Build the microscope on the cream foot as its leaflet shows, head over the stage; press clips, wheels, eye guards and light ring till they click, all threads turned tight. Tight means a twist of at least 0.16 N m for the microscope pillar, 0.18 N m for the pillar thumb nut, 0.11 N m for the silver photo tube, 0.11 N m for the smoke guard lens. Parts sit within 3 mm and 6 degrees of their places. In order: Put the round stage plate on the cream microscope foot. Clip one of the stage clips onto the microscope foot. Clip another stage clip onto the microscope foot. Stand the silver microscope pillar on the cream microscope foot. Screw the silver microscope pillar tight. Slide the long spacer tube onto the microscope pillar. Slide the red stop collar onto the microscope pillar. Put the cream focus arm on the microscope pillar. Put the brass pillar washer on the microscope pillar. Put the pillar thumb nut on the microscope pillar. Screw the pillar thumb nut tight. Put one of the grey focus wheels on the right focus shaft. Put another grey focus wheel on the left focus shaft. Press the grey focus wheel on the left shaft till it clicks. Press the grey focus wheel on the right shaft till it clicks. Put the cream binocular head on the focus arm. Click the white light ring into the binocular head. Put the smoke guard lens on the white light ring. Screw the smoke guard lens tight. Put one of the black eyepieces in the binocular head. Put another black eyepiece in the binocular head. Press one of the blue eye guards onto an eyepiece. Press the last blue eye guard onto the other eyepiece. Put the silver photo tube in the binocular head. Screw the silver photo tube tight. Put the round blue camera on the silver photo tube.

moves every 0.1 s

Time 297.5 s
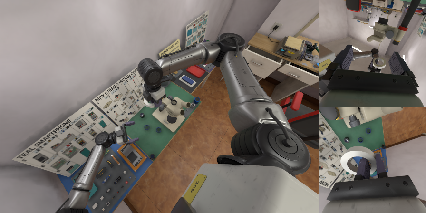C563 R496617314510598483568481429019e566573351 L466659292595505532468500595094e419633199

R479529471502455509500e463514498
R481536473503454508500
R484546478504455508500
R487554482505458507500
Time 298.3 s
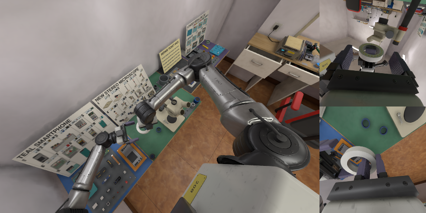C563 R484654298500600500595500531019e547591348 L466659292595505532468500595094e419633199

R500510501
R501503501500500500500
hold
hold
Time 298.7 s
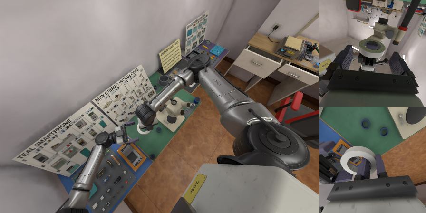C563 R485658298500600500595500531019e547593347 L466659292595505532468500595094e419633199

R500500500 L503500501
L508500503
L515500505
L520501507
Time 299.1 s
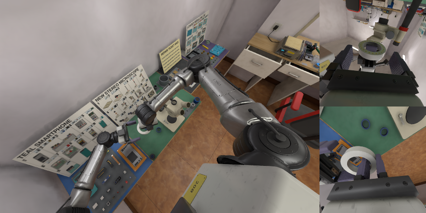C563 R485658298500600500595500531019e547593347 L468659293595505532468500595094e420633200

L522501508
L520501507
L515500505
L509500503
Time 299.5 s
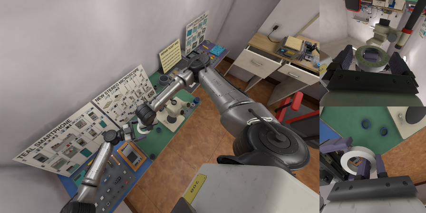C563 R485658298500600500595500531019e547593347 L477659296595505532468500595094e423635203

hold
hold
L500500500499500500476
hold
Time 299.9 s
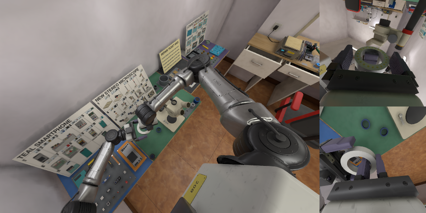C563 R485658298500600500595500531019e547593347 L478659296595505532468500595094e423635203

hold
hold
hold
hold
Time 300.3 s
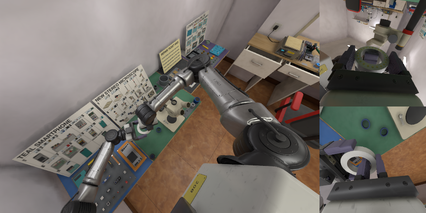C563 R485658298500600500595500532019e547593347 L478659296595506531469500595082e423635204

hold
hold
R499500500500501500515
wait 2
R500500500
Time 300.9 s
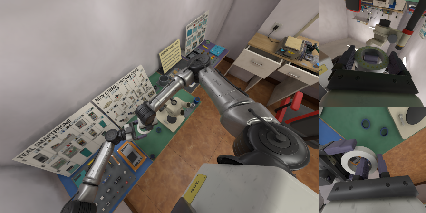C563 R484658299500600500595500532030e547593347 L478659296595506532468500595082e423635204

hold
hold
R500497500
R500491500
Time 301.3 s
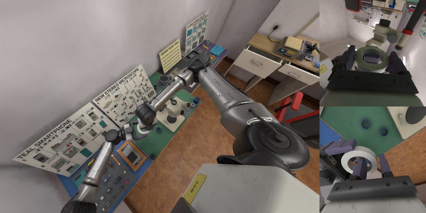C563 R484657298500600500595500531034e547592347 L478659296595506532468501595082e423635203

R500487500
R500485500
R500489500
R500494500
